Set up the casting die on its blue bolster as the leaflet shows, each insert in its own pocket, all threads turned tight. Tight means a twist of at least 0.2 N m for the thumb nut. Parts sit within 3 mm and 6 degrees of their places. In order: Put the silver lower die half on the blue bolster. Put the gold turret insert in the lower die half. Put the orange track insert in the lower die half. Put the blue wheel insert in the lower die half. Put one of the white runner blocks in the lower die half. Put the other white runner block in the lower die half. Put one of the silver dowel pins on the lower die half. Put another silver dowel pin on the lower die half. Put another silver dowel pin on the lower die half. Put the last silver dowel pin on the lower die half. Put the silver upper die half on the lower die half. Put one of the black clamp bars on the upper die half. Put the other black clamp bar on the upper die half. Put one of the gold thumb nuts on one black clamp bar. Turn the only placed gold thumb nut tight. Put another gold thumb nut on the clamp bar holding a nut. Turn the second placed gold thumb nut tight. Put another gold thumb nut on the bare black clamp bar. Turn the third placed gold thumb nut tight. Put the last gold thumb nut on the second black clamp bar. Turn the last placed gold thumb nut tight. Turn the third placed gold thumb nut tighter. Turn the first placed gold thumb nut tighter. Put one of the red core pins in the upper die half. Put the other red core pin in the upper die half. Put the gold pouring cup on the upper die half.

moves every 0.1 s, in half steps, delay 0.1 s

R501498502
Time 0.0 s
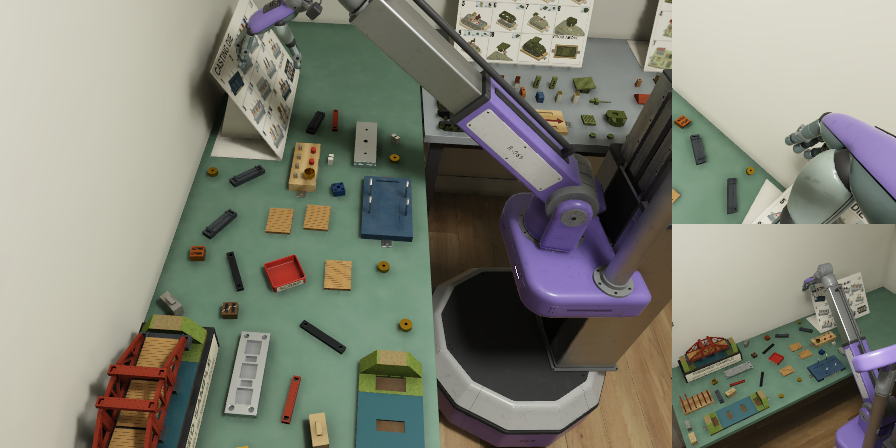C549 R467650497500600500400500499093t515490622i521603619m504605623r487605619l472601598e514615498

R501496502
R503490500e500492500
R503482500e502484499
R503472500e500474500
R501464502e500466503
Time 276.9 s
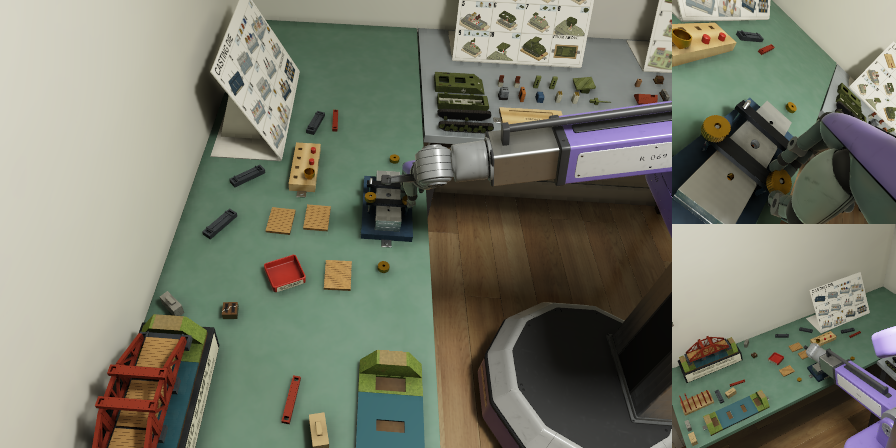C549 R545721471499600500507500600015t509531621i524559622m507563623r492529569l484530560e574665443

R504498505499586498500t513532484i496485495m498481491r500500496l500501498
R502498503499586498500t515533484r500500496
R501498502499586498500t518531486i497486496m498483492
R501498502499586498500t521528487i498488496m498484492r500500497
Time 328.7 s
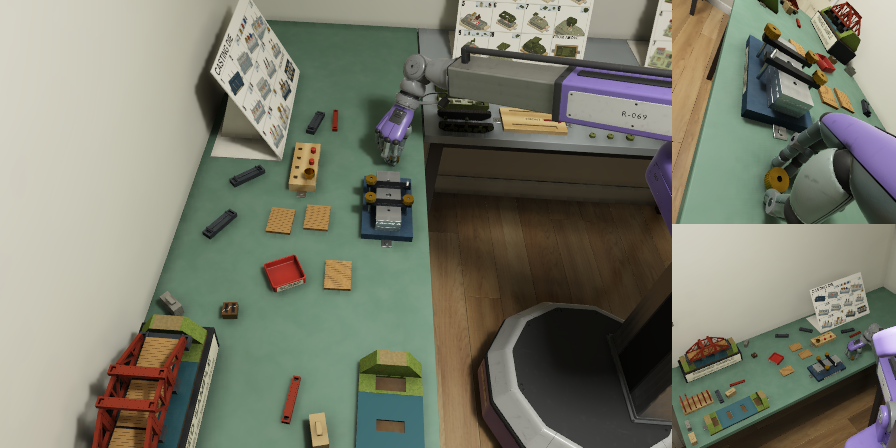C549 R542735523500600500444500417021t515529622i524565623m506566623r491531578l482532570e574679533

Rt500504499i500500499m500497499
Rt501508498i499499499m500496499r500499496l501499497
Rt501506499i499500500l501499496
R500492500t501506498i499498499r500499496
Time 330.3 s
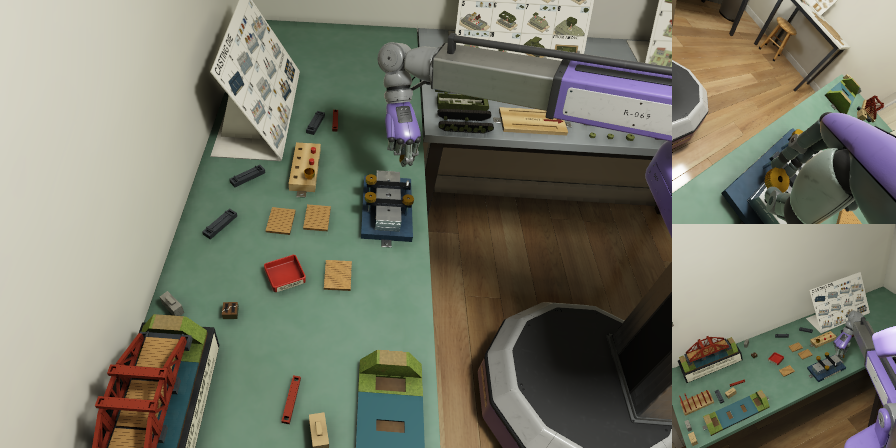C549 R545713496499600501528501404018t515531622i524564623m506565623r492528565l483531557e556660510

R506506451499452498500
R505506469499470498500
R503506488
R502504496
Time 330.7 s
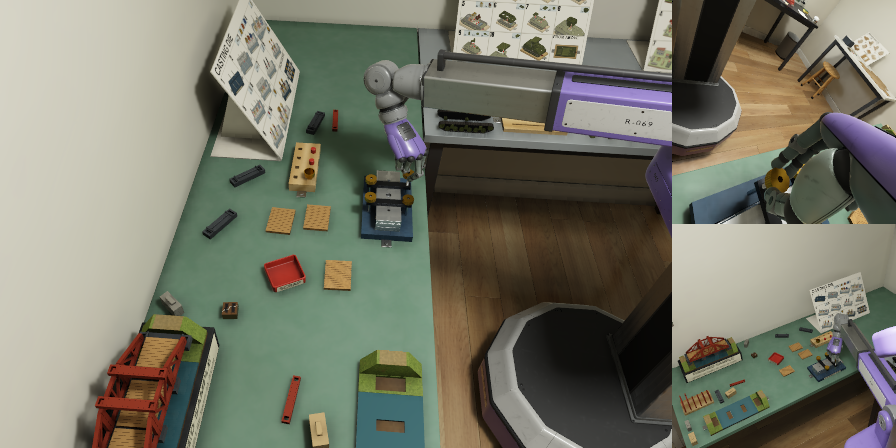C549 R546715486500600500559500419018t516531622i524564623m506564623r492528565l483531557e550661497

hold
hold
hold
R502500503t499511497m500494498r500501498
R502502506
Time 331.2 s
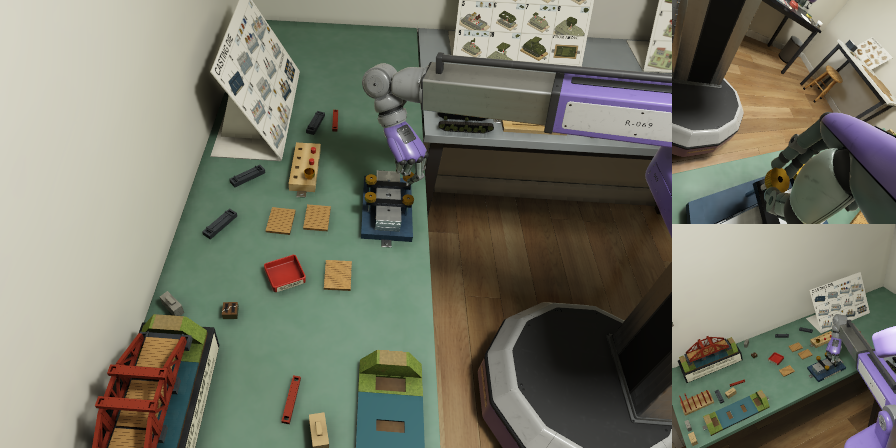C549 R546715485500600500560500420018t516531622i524564623m506564623r492528565l483531557e550661496

R501504504
R501504502
R503504500
R503504500
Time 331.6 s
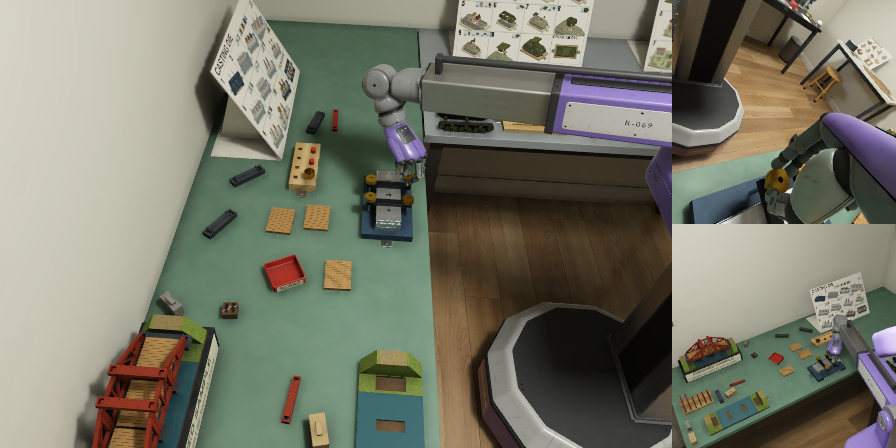C549 R546716486500600500560500420018t514531622i524564623m506565623r492529564l483531557e549662497

R501504502
R500504500
hold
hold
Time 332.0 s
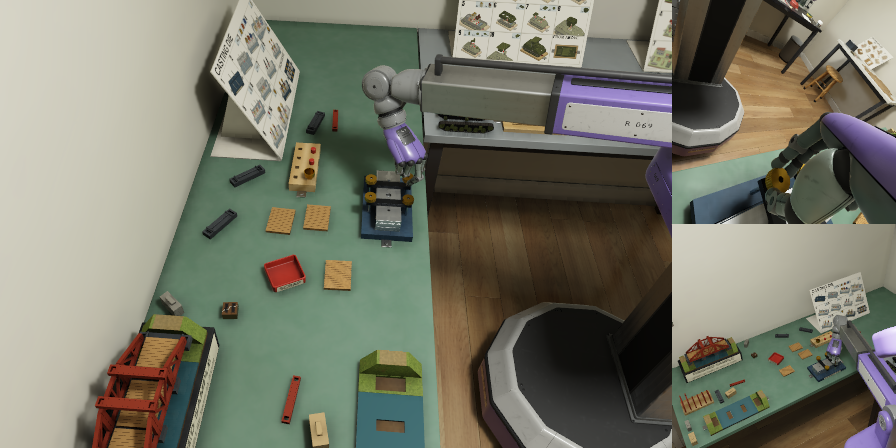C549 R546717486500600500560500420018t514531622i524564623m506565623r492529564l483531557e549663497

hold
hold
R503502500t502513496i499495499m500491497
R503506500t502513495
R501508502i499494498m500491496
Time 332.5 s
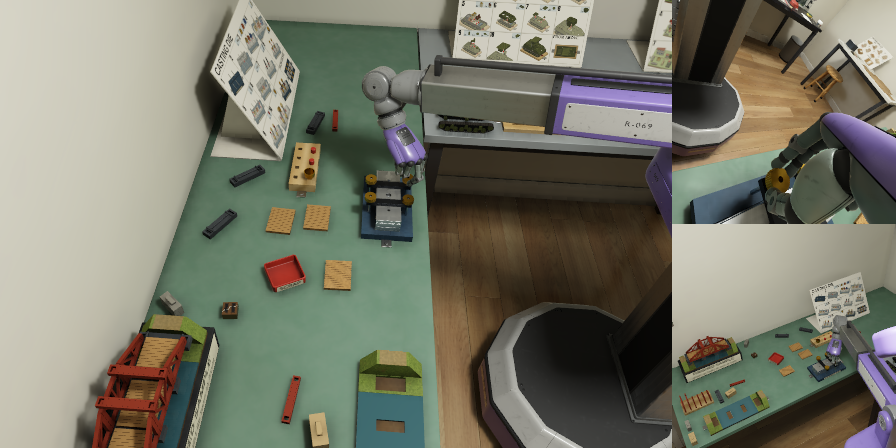C549 R546718486500600500560500420018t514531622i524564623m506565623r492529564l483531557e549664497

R500506500
R500502500500504500500
R501500502500514500500t500512496
R502500503500552500500
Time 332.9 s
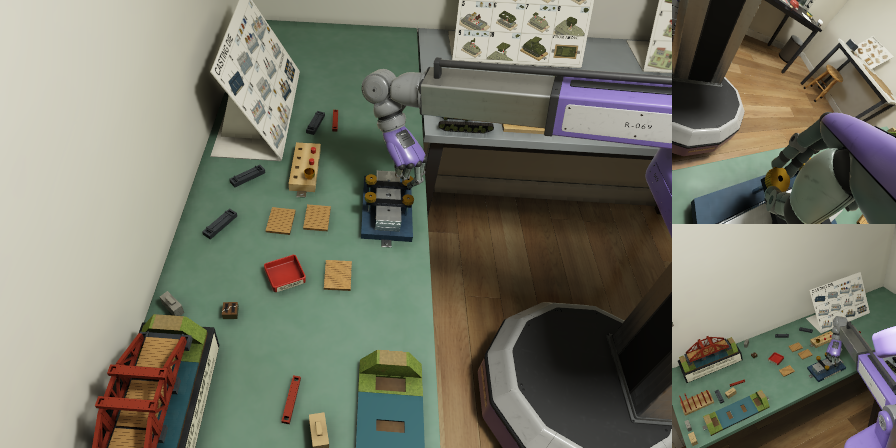C549 R546719486500600500560500420018t516532621i524564622m506565622r492529564l483531557e549665497

R501500504500592500500
R502500503500618500500
R502498503501624502500
R504498502500626503500
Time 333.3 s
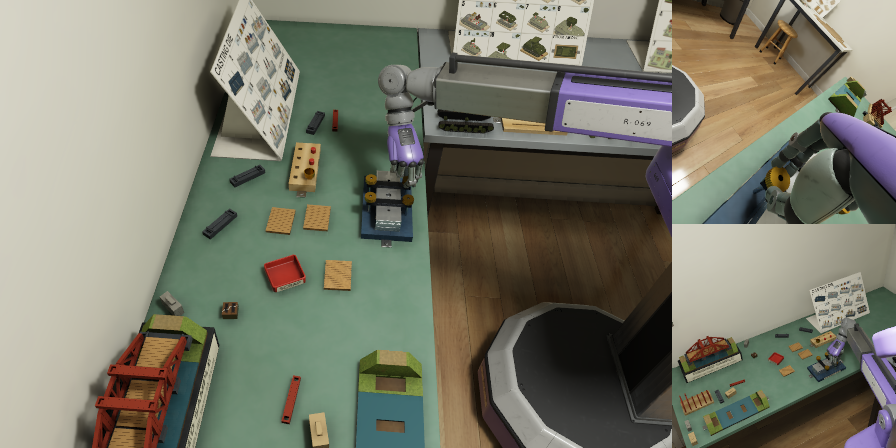C549 R546719486501600500513500401018t515532621i524564622m506565622r492529564l483531557e561665502

R504500502500624503500
R503500500500624503500
R503500500501624502500
R504500499501626502500
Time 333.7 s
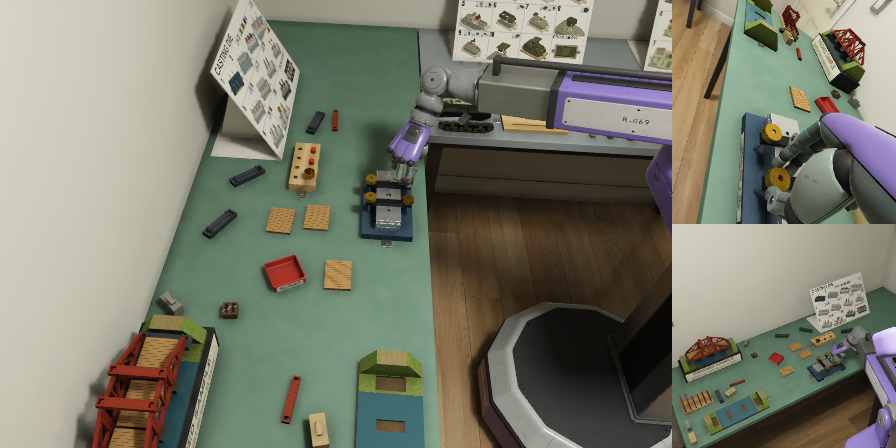C549 R547719486501600500435500424018t515532621i524564622m506565622r492529564l483531557e583664498

R504500499501624502500
R504500499501616502500
R503500498501606502500
R502500499503600500500
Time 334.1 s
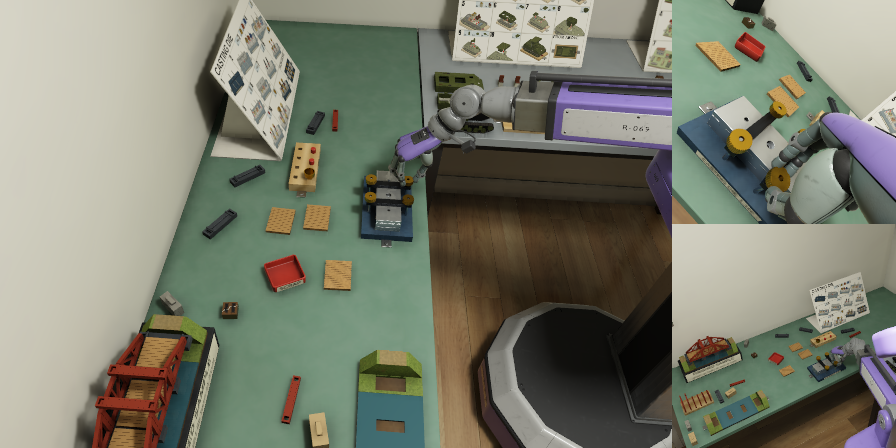C549 R547719486501600499400501496017t515532621i524564622m506565622r492529564l483531557e596663481

R500500497503600500500
R500500497503602500500
R499500498503610500500
R499500498503618500500
